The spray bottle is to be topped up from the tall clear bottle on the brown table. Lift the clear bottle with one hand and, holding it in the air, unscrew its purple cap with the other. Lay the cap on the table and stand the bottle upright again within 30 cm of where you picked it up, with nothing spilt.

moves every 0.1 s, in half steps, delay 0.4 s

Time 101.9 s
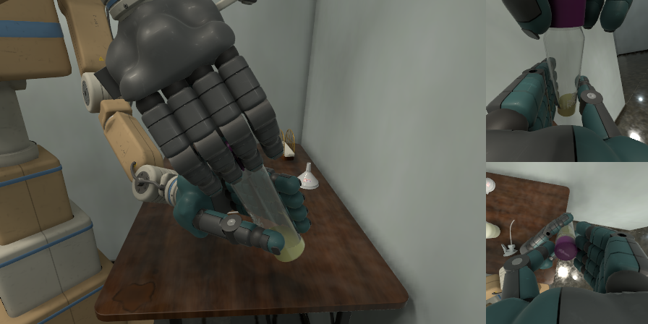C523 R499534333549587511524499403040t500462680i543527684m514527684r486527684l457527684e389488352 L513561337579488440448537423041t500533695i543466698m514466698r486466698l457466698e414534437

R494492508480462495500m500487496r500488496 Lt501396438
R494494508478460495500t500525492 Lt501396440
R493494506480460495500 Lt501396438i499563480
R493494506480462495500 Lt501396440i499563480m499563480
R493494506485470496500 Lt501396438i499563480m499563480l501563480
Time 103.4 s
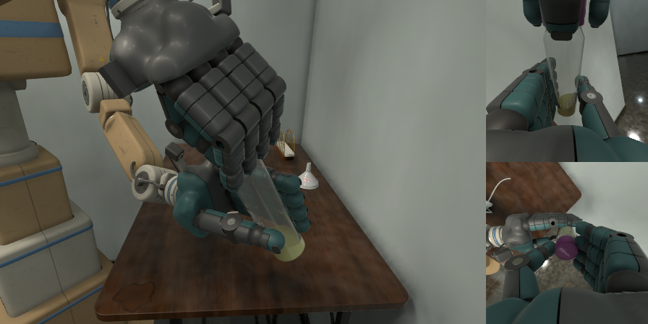C523 R499533333549587510570468436035t500465679i543526683m514526683r486526683l457526683e388489353 L513561337579487440448536423041t500533695i543466698m514466698r486466698l457466698e414534437

R492496500452414489500 Lt501396440i499562480m499562480r501563479l501562480
R494496499452414489500 Lt501395438i499562480m499562480r501562480l501562480
R494496499452414489500 Lt501396440i499562480m499562480r501562480l501562480
R492496500450414490500 Lt501395438i499562480m499562480r501562480l501562480
R492496500450414488500 Lt501396440i499562480m499562480r501562480l501562480
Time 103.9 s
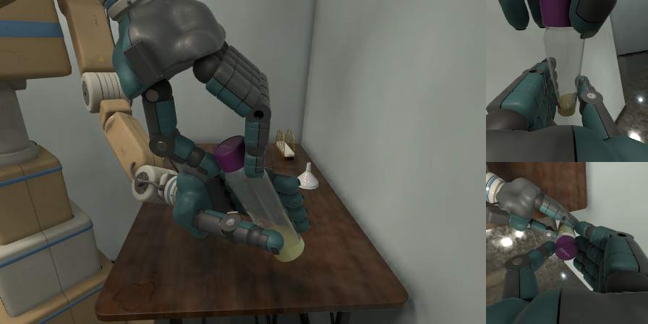C523 R499534333549586511587451498036t500465679i543526683m514527683r486526683l457526683e388490352 L513561337579487440448537423041t500534695i543467698m514467698r486467698l457467698e414534437

R492496500450414488500 Lt501395438i499562480m499562480r501562480l501562480
R492496500452414489500 Lt501396440i499562480m499562480r501562480l501562480
R492496500450414490500 Lt501395438i499562480m499562480r501562480l501562480
R492496500450416488500 Lt501396440i499562480m499562480r501562480l501562480
R492496500450416488500 Lt501395438i499562480m499562480r501562480l501562480
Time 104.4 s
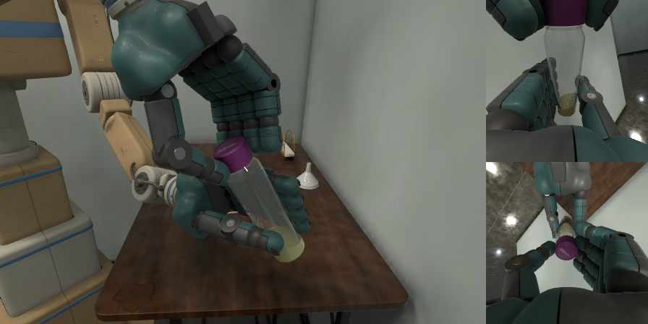C523 R499534333549587511549462578036t500465679i543526683m514526683r486526683l457526683e388489352 L513561337579487440448538423041t500534695i543467698m514467698r486467698l457467698e414534437

R494496499450414488500 Lt501396440i499562480m499562480r501562480l501562480
R494494499450414488500 Lt501395438i499562480m499562480r501562480l501562480
R494496499454422489500t500513497i500494498m500493498r500493498l500494498 Lt501396440i499562480m499562480r501562480l501562480
R494496499465440490500t500501500i500501500m500501500r500501500l500501500 Lt501395438i499562480m499562480r501562480l501562480
R494496499478460493500t500499500 Lt501396440i499562480m499562480r501562480l501562480
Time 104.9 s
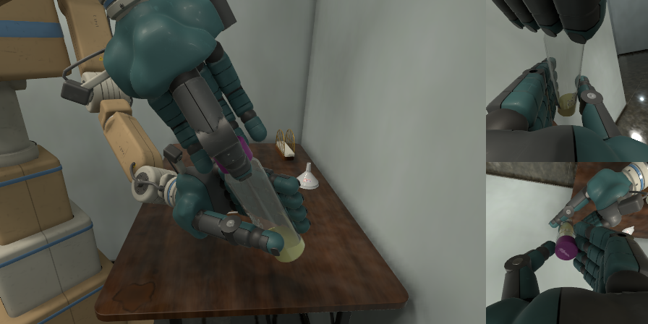C523 R499534333549587511472503596036t500465679i543526683m514526683r486526683l457526683e388490352 L513561337579487440448538424041t500534695i543467698m514467698r486467698l457467698e414534437

R494496499488484495500t500499500i500502500m500502500r500502500l500502500 Lt501395438i499562480m499562480r501562480l501562480
R494496499t500498500i500502500m500502500r500502500l500502500 Lt501396440i499562480m499562480r501562480l501562480
Rt500498500i500503500m500503500r500503500l500503500 Lt501395438i499562480m499562480r501562480l501562480
R494496501500500500500t500490500i500511500m500513500r500513500l500511500 Lt501396440i499562480m499562480r501562480l501562480
Rt500489500i500514500m500516500r500516500l500514500 Lt501396438i499562480m499562480r501562480l501562480
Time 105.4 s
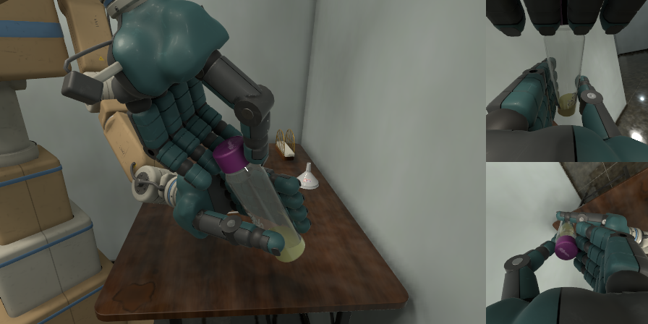C523 R499533333548587512424535555039t500463680i543528683m514528683r486528683l457528683e388489352 L513561337579487440448538424041t500534695i543467698m514467698r486467698l457467698e414534437

Rt500491500m500515500r500518499 Lt501396440i499562480m499562480r501562480l501562480
Rt500496501m500507500r500510500 Lt501396438i499562480m499562480r501562480l501562480
Rt500499500m500501500r500502500 Lt501396440i499562480m499562480r501562480l501562480
R495494503504504499500r500499500 Lt501396438i499562480m499562480r501562480l501562480
R495496503513520503500 Lt501396440i499562480m499562480r501562480l501562480
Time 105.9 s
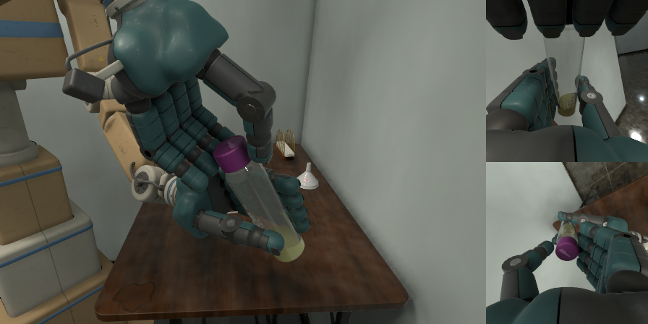C523 R499533333549587510424536553055t500457680i543538684m514538684r486538684l457538684e388490352 L513561337579488440448538423041t500533695i543467698m514467698r486467698l457467698e414534437

R494496501524542504500 Lt501396438i499562480m499562480r501562480l501562480
R494496501537566507500 Lt501396440i499562480m499562480r501562480l501562480
R492496502548584511500 Lt501396438i499562480m499562480r501562480l501562480
R493494504552590512500 Lt501396440i499562480m499562480r501562480l501562480
R492496502552592512500 Lt501396438i499562480m499562480r501562480l501562480
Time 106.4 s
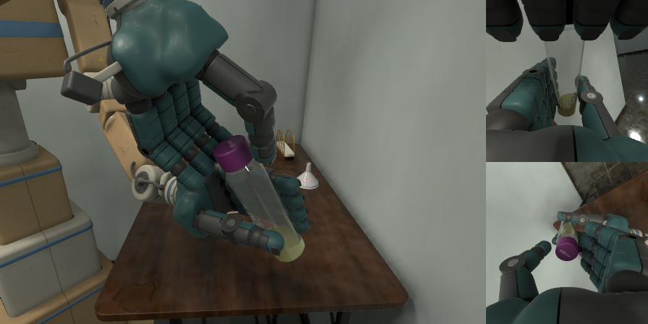C523 R499533333549587511427533559064t500454680i543544683m514544683r486544683l457544683e388489352 L513561337579488440448538423041t500533695i543467698m514467698r486467698l457467698e414534437

R494498501552592512500 Lt501396440i499562480m499562480r501562480l501562480
R494496501552592512500 Lt501396438i499562480m499562480r501562480l501562480
R494494501552592512500 Lt501396440i499562480m499562480r501562480l501562480
R492496502552592512500 Lt501396438i499562480m499562480r501562480l501562480
R492496502552592512500 Lt501396440i499562480m499562480r501562480l501562480
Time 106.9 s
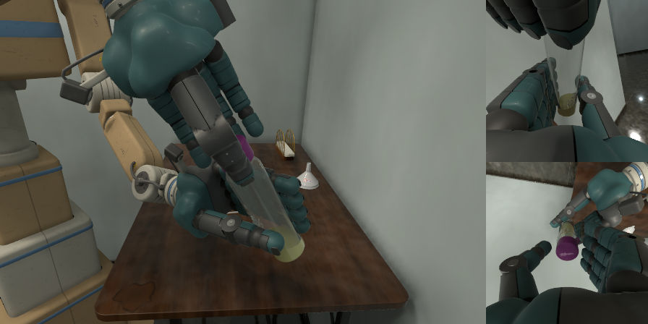C523 R498533333549587511489494599064t500454680i543544683m514544683r486544683l457544683e388490352 L513561337579488440448538423041t500533695i543467698m514467698r486467698l457467698e414534437

R493496504552592512500 Lt501396438i499562480m499562480r501562480l501562480
R495496503552592512500 Lt501396440i499562480m499562480r501562480l501562480
R494496501552592512500 Lt501396438i499562480m499562480r501562480l501562480
R494496501552592512500 Lt501396440i499562480m499562480r501562480l501562480
R492496502552592512500 Lt501396438i499562480m499562480r501562480l501562480
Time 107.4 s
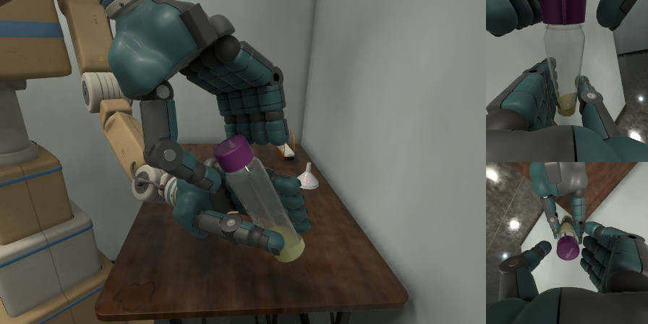C523 R498533333549587511567455559064t500454680i543544683m514544683r486544683l457544683e388490352 L513561337579488440448538423041t500533695i543467698m514467698r486467698l457467698e414534437

R492496502552592512500 Lt501396440i499562480m499562480r501562480l501562480
R492496502552592512500 Lt501396438i499562480m499562480r501562480l501562480
R494496501552594512500 Lt501396440i499562480m499562480r501562480l501562480
R494496501552592510500 Lt501396438i499562480m499562480r501562480l501562480
R495496503552592510500 Lt501396440i499562480m499562480r501562480l501562480
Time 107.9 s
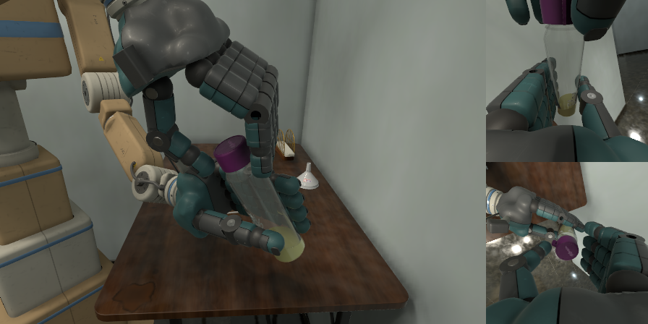C523 R499533333548587511583458464064t500454680i543544683m514544683r486544683l457544683e388489352 L513561337579488440448538423041t500533695i543467698m514467698r486467698l457467698e414534437

R493496504552592512500 Lt501396438i499562480m499562480r501562480l501562480
R490492502552592512500 Lt501396440i499562480m499562480r501562480l501562480
R490490500552592512500t500503500i500497500m500497500r500497500l500497500 Lt501396438i499562480m499562480r501562480l501562480
R490492500552592512500i500499500m500499500r500499500l500499500 Lt501396440i499562480m499562480r501562480l501562480
R494492501550588510500t500510499i500496500m500496500r500496500l500496500 Lt501396438i499562480m499562480r501562480l501562480
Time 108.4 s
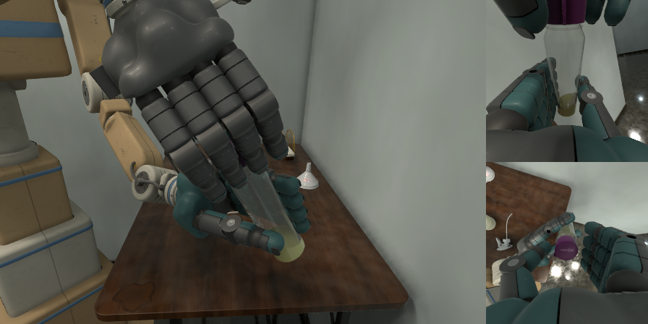C523 R499533333549587511522499403064t500454680i543544683m514544683r486544683l457544683e388489352 L513561337579488440448538423041t500533695i543467698m514467698r486467698l457467698e414534437

R494496501541572508500t500504500i500495500m500495500r500495500l500495500 Lt501396440i499562480m499562480r501562480l501562480
R494496501528550505500t500505500 Lt501396438i499562480m499562480r501562480l501562480
R494496501513524503500t500504501i500495500m500495500r500495500l500495500 Lt501396440i499562480m499562480r501562480l501562480
R495496503504508501500i500495500m500495500r500495500l500495500 Lt501396438i499562480m499562480r501562480l501562480
Rt500504500i500495500m500495500r500495500l500495500 Lt501396440i499562480m499562480r501562480l501562480
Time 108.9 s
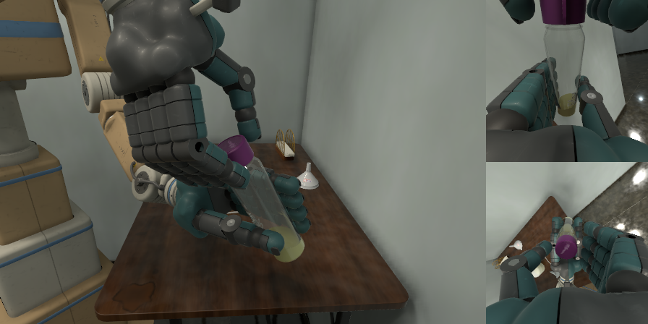C523 R498532332549587511442541430060t500456680i543542684m514542684r486542684l457542684e388490352 L513561337579488440448538423041t500533695i543467698m514467698r486467698l457467698e414534437

Rt500505500i500495500m500495500r500495500l500495500 Lt501396438i499562480m499562480r501562480l501562480
Rt500505500i500495500m500495500r500495500l500495500 Lt501396440i499562480m499562480r501562480l501562480
Rt500501500i500495500m500495500r500495500l500495500 Lt501396438i499562480m499562480r501562480l501562480
Rt500499500i500495500m500495500r500495500l500495500 Lt501396440i499562480m499562480r501562480l501562480
Ri500495500m500495500r500501500l500495500 Lt501396438i499562480m499562480r501562480l501562480
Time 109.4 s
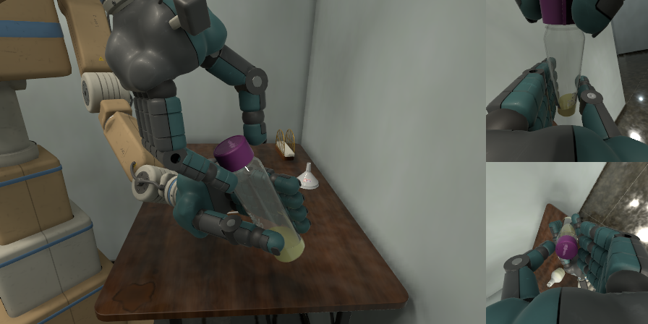C523 R498532333549587511426548452047t500462680i543535684m514535684r486535684l457535684e388490352 L513561337579488440448538423041t500533695i543467698m514467698r486467698l457467698e414534437

Ri500495500m500501500r500501500l500495500 Lt501396440i499562480m499562480r501562480l501562480
Ri500494500m500501500l500494500 Lt501396438i499562480m499562480r501562480l501562480
Lt501396440i499562480m499562480r501562480l501562480
Lt501396438i499562480m499562480r501562480l501562480
Ri500494500l500494500 Lt501396440i499562480m499562480r501562480l501562480
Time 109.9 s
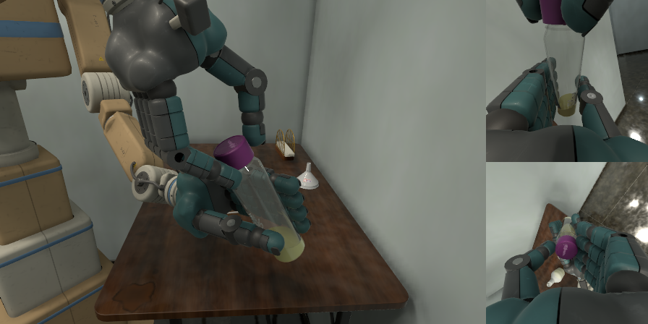C523 R498532333549587511426547452040t500463681i543529684m514529684r486529684l457529684e388490352 L513561337579488440448538423041t500533695i543467698m514467698r486467698l457467698e414534437

R494496501498494499500 Lt501396438i499562480m499562480r501562480l501562480
R494496501487478497500 Lt501396440i499562480m499562480r501562480l501562480
R494496501476458494500 Lt501396438i499562480m499562480r501562480l501562480
R493496504463434491500i500494500l500494500 Lt501396440i499562480m499562480r501562480l501562480
R492496502452416489500 Lt501396438i499562480m499562480r501562480l501562480
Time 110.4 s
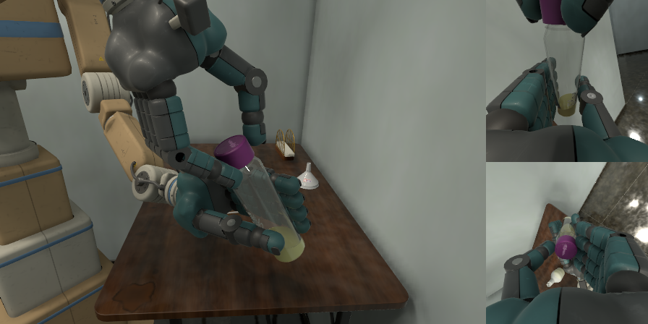C523 R498532333549587511426547452040t500462681i543528684m514528684r486528684l457528684e388490352 L513561337579488440448537423041t500533695i543467698m514467698r486467698l457467698e414534437

R494496501448408488500t500508498i500495499m500495499r500495499l500495499 Lt501396440i499562480m499562480r501562480l501562480
R494494501448406488500t500519494i500491497m500491497r500491497l500491497 Lt501396438i499562480m499562480r501562480l501562480
R495494503448406488500t500528491i500487496m500487496r500487496l500487496 Lt501396440i499562480m499562480r501562480l501562480
R493494504447406486500t500528491 Lt501396438i499562480m499562480r501562480l501562480
R492496502447406486500 Lt501396440i499562480m499562480r501562480l501562480
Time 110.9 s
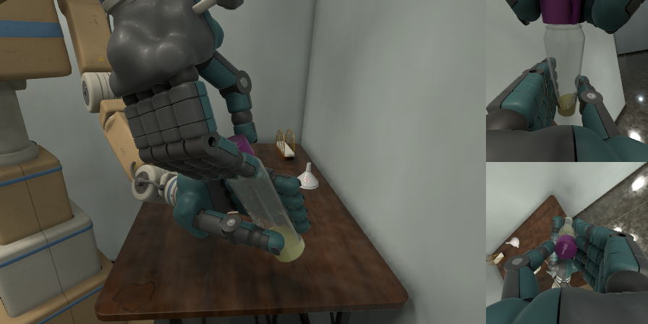C523 R498532332549587511461533414040t500462681i543527684m514527684r486527684l457527684e388490352 L513561337579488440448537423041t500533695i543467698m514467698r486467698l457467698e414534437

R492496502448408488500 Lt501396438i499562480m499562480r501562480l501562480
R492494502448408488500m500487496 Lt501396440i499562480m499562480r501562480l501562480
R492494502448408488500 Lt501396438i499562480m499562480r501562480l501562480
R492496502448406488500 Lt501396440i499562480m499562480r501562480l501562480
R494494501448406488500 Lt501396438i499562480m499562480r501562480l501562480
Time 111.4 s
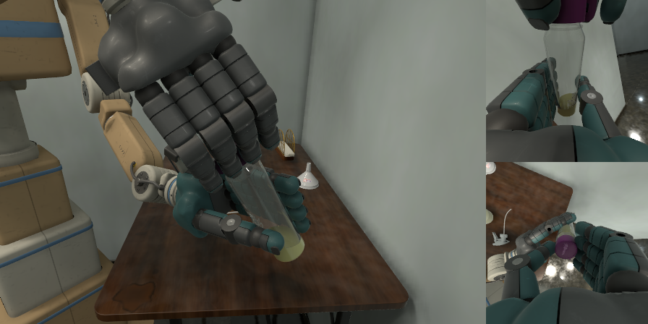C523 R498532333549586511545485412035t500465680i543526684m514526684r486526684l457526684e387490352 L513561337579487440448538423041t500533695i543467698m514467698r486467698l457467698e414534437

R494494499448406488500 Lt501396440i499562480m499562480r501562480l501562480
R492494500448408488500 Lt501396438i499562480m499562480r501562480l501562480
R492496500447408486500 Lt501396440i499562480m499562480r501562480l501562480
R492496500447408486500 Lt501396438i499562480m499562480r501562480l501562480
R492496500448408488500 Lt501396440i499562480m499562480r501562480l501562480
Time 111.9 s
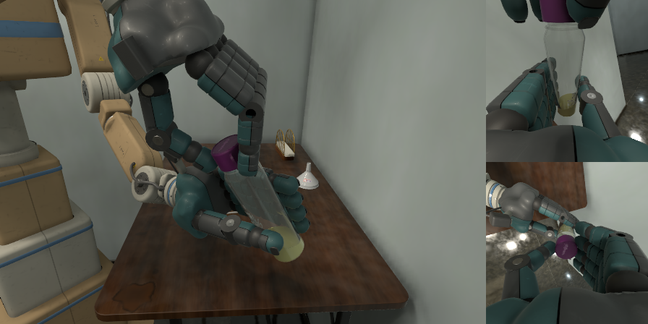C523 R498532333549587511587452492035t500465680i543526684m514526684r486526684l457526684e388490352 L513561337579487440448538423041t500533695i543467698m514467698r486467698l457467698e414534437

R492494500448408488500 Lt501396438i499562480m499562480r501562480l501562480
R492494500445406487500 Lt501396440i499562480m499562480r501562480l501562480
R492494500445406487500 Lt501396438i499562480m499562480r501562480l501562480
R491492498447408486500 Lt501396440i499562480m499562480r501562480l501562480
R491492498448408488500 Lt501396438i499562480m499562480r501562480l501562480
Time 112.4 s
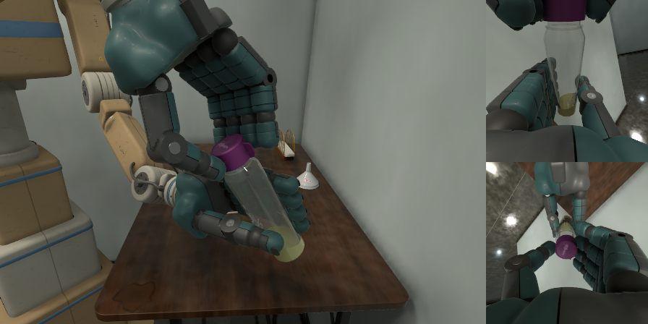C523 R498532333549587511549462578035t500465679i543526684m514526684r486526684l457526684e388490352 L513561337579487440448538424041t500533695i543467698m514467698r486467698l457467698e414534437

R492494500446406489500 Lt501396440i499562480m499562480r501562480l501562480
R492494502450412488500 Lt501396438i499562480m499562480r501562480l501562480
R492492502460428489500 Lt501396440i499562480m499562480r501562480l501562480
R492494500471450493500 Lt501396438i499562480m499562480r501562480l501562480
R494494499485474496500 Lt501396440i499562480m499562480r501562480l501562480
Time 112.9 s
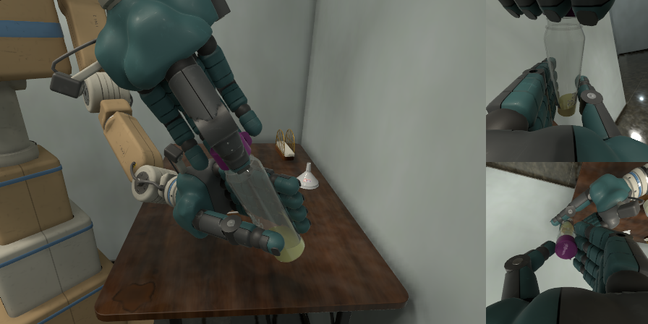C523 R497531332549587511466507594035t500465679i543526684m514526684r486526684l457526684e387490352 L513561337579488440448538424041t500533695i543467698m514467698r486467698l457467698e414534437

R494496501 Lt501396438i499562480m499562480r501562480l501562480
Lt501396440i499562480m499562480r501562480l501562480
Lt501396438i499562480m499562480r501562480l501562480
Lt501396440i499562480m499562480r501562480l501562480
R492490500 Lt501396438i499562480m499562480r501562480l501562480
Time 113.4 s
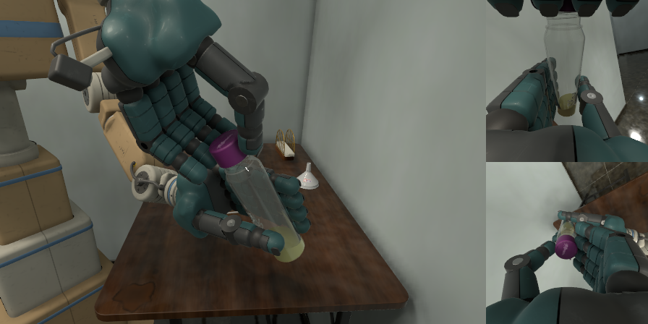C523 R497531332549587511424536553035t500465679i543526684m514526684r486526684l457526684e387491352 L513561337579488440448538424041t500533695i543467698m514467698r486467698l457467698e414534437

R488484501 Lt501396440i499562480m499562480r501562480l501562480
R484476500 Lt501396438i499562480m499562480r501562480l501562480
R479474497 L497494503t501396440i499562480m499562480r501562480l501562480
R476472496 L497494505t501396438i499562480m499562480r501562480l501562480
R474474494 L501496512499498502500t501396440i499562480m499562480r501562480l501562480
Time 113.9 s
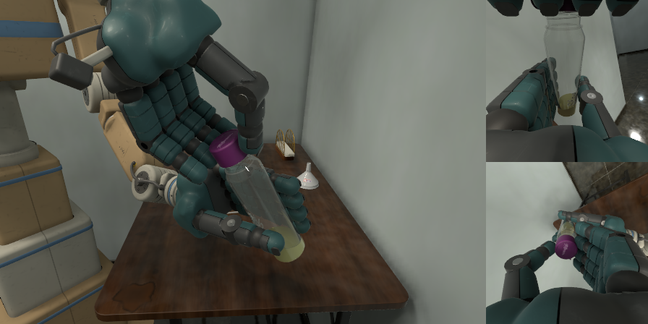C523 R497530332549587511424536553035t500465679i543526684m514526684r486526684l457526684e387491352 L513561337579488440448538424041t500533695i543467698m514467698r486467698l457467698e414534437

R473482492 L505496528497496505500t501396438i499562480m499562480r501562480l501562480
R475494490500500502500t500526492r500487496 L509496547496494507500t501396440i499562480m499562480r501562480l501562480
R475510492503504503500 L513496571492490510500t501396438i499562480m499562480r501562480l501562480
R478522493505508505500 L516492589489488513500t501396440i499562480m499562480r501562480l501562480
R479538497510514508500 L512488600486488512500t501396438i499562480m499562480r501562480l501562480
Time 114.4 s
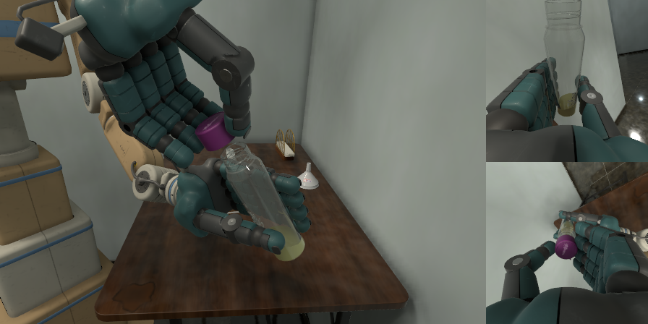C523 R492524331549586511424537553035t500465679i543526684m514526684r486526684l457526684e385493350 L514561338580488441448537423041t500533695i543467698m514467698r486467698l457467698e414534438

R479548499513518511500 L505484604484488510500t501396440i499562480m499562480r501562480l501562480
R478556501513520511500 L500480603482488511500t501396438i499562480m499562480r501562480l501562480
R476560502512520514500 L496476602482488509500t501396440i499562480m499562480r501562480l501562480
R474560504514522513500 L494472602483490506500t501396438i499562480m499562480r501562480l501562480
R475558506514522513500 L494474602483492508500t501396440i499562480m499562480r501562480l501562480
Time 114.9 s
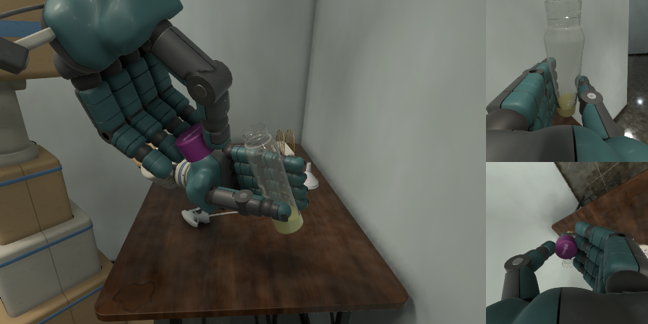C523 R487529329546588512426531560035t500465680i543526684m514526684r486526684l457526684e383497349 L518561358585492448452525416041t500533695i543467698m514467698r486467698l457467698e407541451

R473560509512522514500 L495472604482492509500t501396438i499562480m499562480r501562480l501562480
R471560509512522514500 L492472603481492507500t501396440i499562480m499562480r501562480l501562480
R472558511512522514500 L490474603481492507500t501396438i499562480m499562480r501562480l501562480
R470560511512522516500 L488478604483492508500t501396440i499562480m499562480r501562480l501562480
R468558514512522516500 L490482603486494510500t501396438i499562480m499562480r501562480l501562480
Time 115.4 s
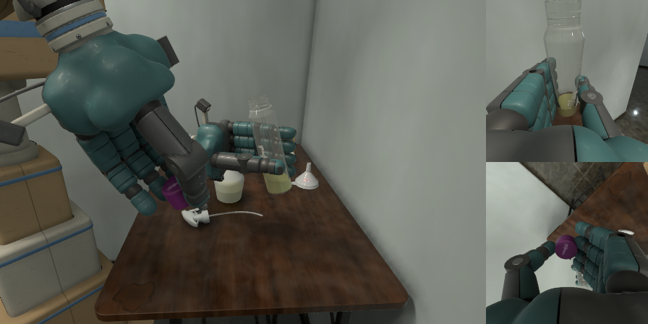C523 R482545329538591515437514576035t500465680i543526684m514526684r486526684l457526684e381501350 L518556386590493457458507410041t500533695i543467698m514467698r486467698l457467698e397546469

R466558514512524514500 L491486605486494510500t501396440i499562480m499562480r501562480l501562480
R467556518510522514500 L490494603488492511500t501396438i499562480m499562480r501562480l501562480
R466558521510522516500 L492502603491492513500t501396440i499562480m499562480r501562480l501562480
R464556521510522516500 L493510598495490512500t501396438i499562480m499562480r501562480l501562480
R463556524510522516500 L497520597499488513500t501396440i499562480m499562480r501562480l501562480
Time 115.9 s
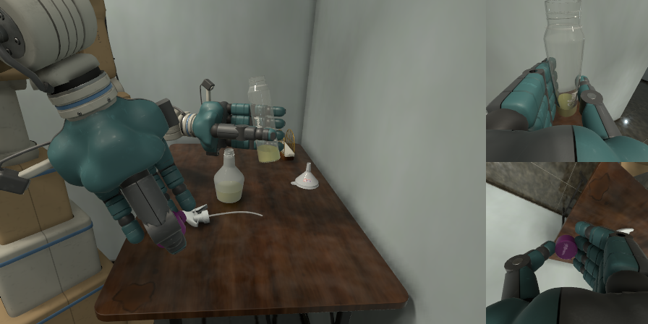C523 R475562333529594518453497588035t500465680i543526684m514526684r486526684l457526684e379505352 L516551414593495463463489408041t500533695i543467698m514467698r486467698l457467698e390545490

R463554526510522516500 L499528595501488512500t501396438i499562480m499562480r501562480l501562480
R463554526508522517500 L500536595505486513500t501396440i499562480m499562480r501562480l501562480
R462552528508522517500 L502540594509484510500t501396438i499562480m499562480r501562480l501562480
R460550528508520517500 L506542591511482510500t501396440i499562480m499562480r501562480l501562480
R458550531508520515500 L508548591512482507500t501396438i499562480m499562480r501562480l501562480
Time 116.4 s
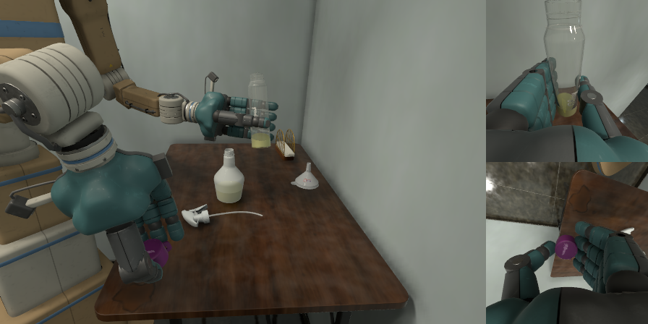C523 R466579338519596522474483595035t500465680i543526684m514526684r486526684l457526684e377509355 L515553441595505470472479406041t500533695i543467698m514467698r486467698l457467698e388539513

R460546530508520515500 L507548587514482505500t501396440i499562480m499562480r501562480l501562480
R466542529505516513500 L507552589515482504500t501396438i499562480m499562480r501562480l501562480
R473534523505512511500 L509552586515480504500t501396440i499562480m499562480r501562480l501562480
R480530519504508507500 L510552582513482503500t501396438i499562480m499562480r501562480l501562480
R487524514501506504500 L508550576513484501500t501396440i499562480m499562480r501562480l501562480
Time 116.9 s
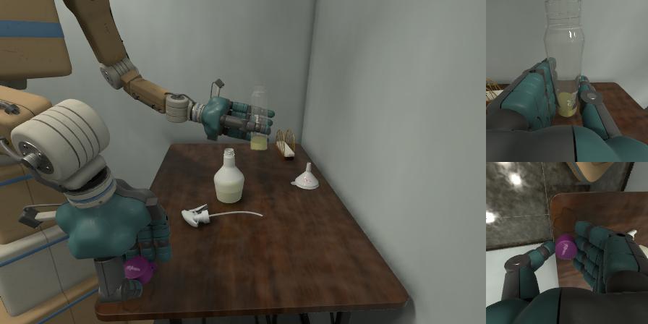C523 R457594346509596527497473596035t500465680i543526684m514526684r486526684l457526684e375512358 L516565467597516484487484402041t500533695i543467698m514467698r486467698l457467698e389531526

R492518510 L505550565511486502500t501396438i499562480m499562480r501562480l501562480
R494514508 L502548549507488502500t501396440i499562480m499562480r501562480l501562480
R495512505 L498542527t501396438i499562480m499562480r501562480l501562480
R493510506 L498532511502496500500t501396440i499562480m499562480r501562480l501562480
R491510506502500500500 L499516502t501396438i499562480m499562480r501562480l501562480
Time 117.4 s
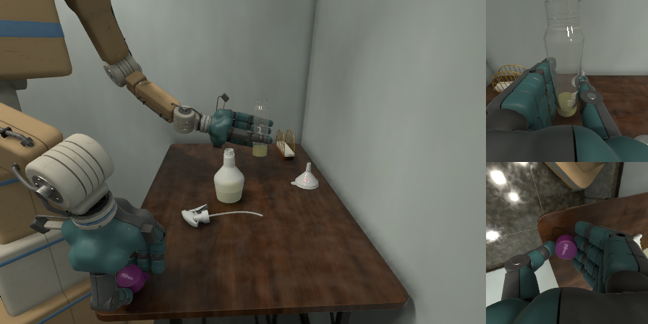C523 R451605352504595530510470595035t500465680i543526684m514526684r486526684l457526684e376512359 L519580490598520501502496400041t500533695i543467698m514467698r486467698l457467698e391530528

L500504498t501396440i499562480m499562480r501562480l501562480
L500498498500500502500t501396438i499562480m499562480r501562480l501562480
Lt501396440i499562480m499562480r501562480l501562480
Lt501396438i499562480m499562480r501562480l501562480
Lt501396440i499562480m499562480r501562480l501562480
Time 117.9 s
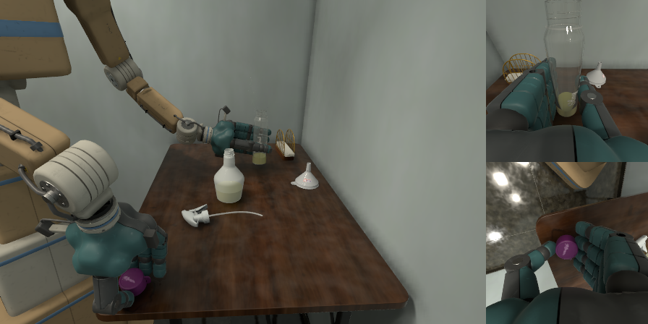C523 R452607352503596528511472595035t500466679i543527684m514527684r486527684l457527684e380507358 L520591498598520508508500400041t500533695i543467698m514467698r486467698l457467698e393533524

Rt500517495i500490497m500490497r500490497l500490497 L498498500t501396438i499562480m499562480r501562480l501562480
R492504508t500505499i500497499m500497499r500497499l500497499 L498506500t501396440i499562480m499562480r501562480l501562480
R492502508t500499500i500501500m500501500r500501500l500501500 L498516499t501396438i499562480m499562480r501562480l501562480
Rt500499500i500501500m500501500r500501500l500501500 L498520499t501396440i499562480m499562480r501562480l501562480
R491500506t500498501i500501500m500501500r500501500l500501500 L498518500t501396438i499562480m499562480r501562480l501562480
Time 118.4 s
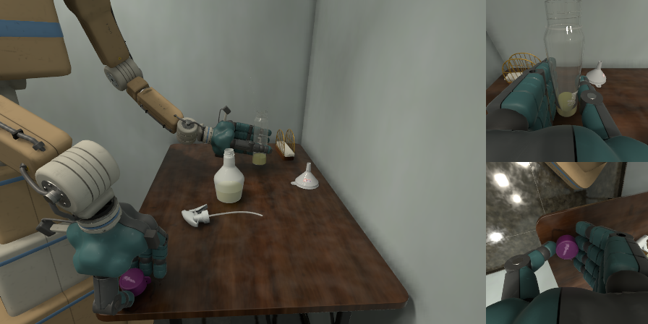C523 R452607352503596528512472595035t500467678i543527684m514527684r486527684l457527684e380506358 L520591497598520508508500400041t500533695i543467698m514467698r486467698l457467698e393533524

R491498506t500497501i500502500m500502500r500502500l500502500 L498512500t501396440i499562480m499562480r501562480l501562480
Rt500492501i500507499m500508499r500508499l500507499 L498510499t501396438i499562480m499562480r501562480l501562480
R489496505t500483502i500513499m500514499r500514499l500513499 L496506499t501396440i499562480m499562480r501562480l501562480
R491494504t500473502i500517499m500521498r500521498l500517499 L496504501t501396438i499562480m499562480r501562480l501562480
R490494502t500470502m500514500r500514500 L496502501t501396440i499562480m499562480r501562480l501562480
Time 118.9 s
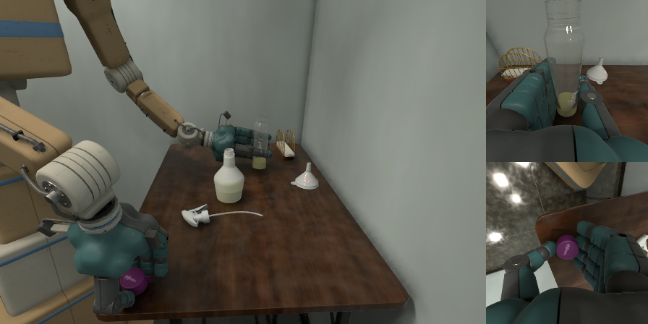C523 R452607352503596528511472595038t500466678i543530684m514530684r486530684l457530684e379508359 L520596497598520508508500400041t500533695i543467698m514467698r486467698l457467698e394534521

R490496500t500470501m500507500r500507500 Lt501396438i499562480m499562480r501562480l501562480
Rt500474499 Lt501396440i499562480m499562480r501562480l501562480
Rt500477499 Lt501396438i499562480m499562480r501562480l501562480
Lt501396440i499562480m499562480r501562480l501562480
Rt500489500 Lt501396438i499562480m499562480r501562480l501562480
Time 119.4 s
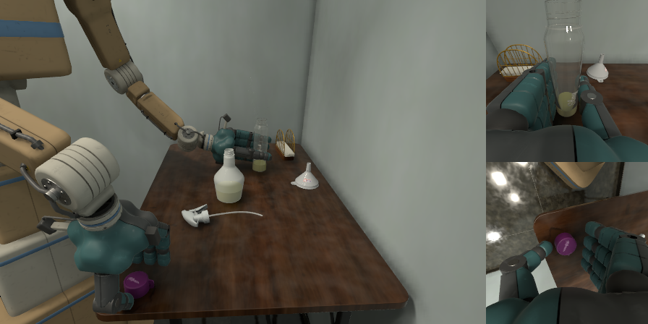C523 R452606353504596529511471595068t500453679i543547683m514547683r486547683l457547683e378510359 L520598497598520508508500400041t500533695i543467698m514467698r486467698l457467698e395535519

Rt500503501 Lt501396440i499562480m499562480r501562480l501562480
Rt500513501 Lt501396438i499562480m499562480r501562480l501562480
R493492506t500516501 Lt501396440i499562480m499562480r501562480l501562480
R493490506t500517500 Lt501396438i499562480m499562480r501562480l501562480
Rt500516500 L496502501t501396440i499562480m499562480r501562480l501562480
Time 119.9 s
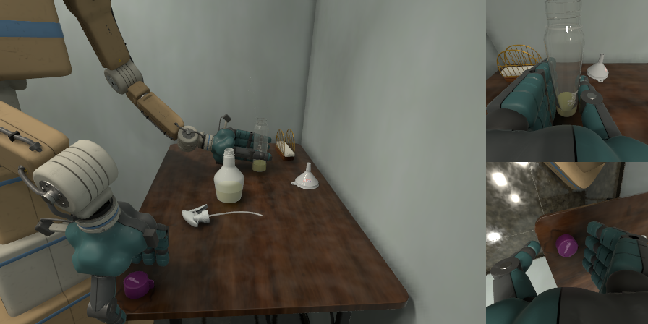C523 R451607352503596529511471595093t500430679i543549683m514549683r486549683l457549683e378510359 L520598497598520508508501400041t500533695i543467698m514467698r486467698l457467698e395535519

Rt500514500 Lt501396438i499562480m499562480r501562480l501562480
Rt500511500 Lt501396440i499562480m499562480r501562480l501562480
Lt501396438i499562480m499562480r501562480l501562480
Rt500510499 Lt500429476i500509499m500509499r500510499l500509499
Lt500451489i500494500m500494500r500494500l500494500
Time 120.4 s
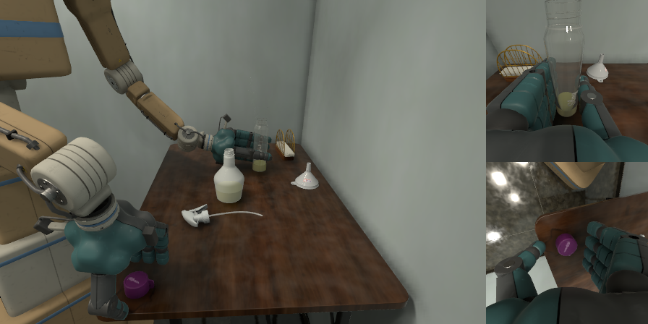C523 R451606353504596529511471595080t500444680i543549683m514549683r486549683l457549683e377512360 L520598497598520508508500400041t500533695i543467698m514467698r486467698l457467698e395535519

Lt500494499i500467496m500467496r500467496l500467496
Lt500545496i500462491m500462491r500462491l500462491
Lt500573488i500464489m500464489r500455486l500464489
Li500477492m500477492r500471490l500476492
Rt500508500 Li500483493m500483493r500483493l500483493
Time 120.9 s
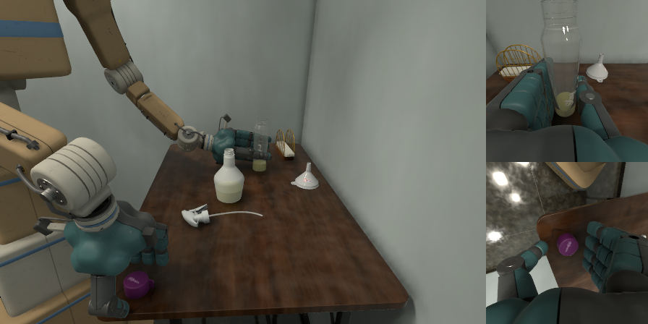C523 R451606352504596528511471595076t500447680i543549683m514549683r486549683l457549683e377512360 L520598497598520508508500400043t500525694i543456698m514456698r486456698l457456698e395535519

Lt500526490i500491496m500491496r500491496l500491496
hold
hold
R494486510 L490494500
R494476508 L481490498
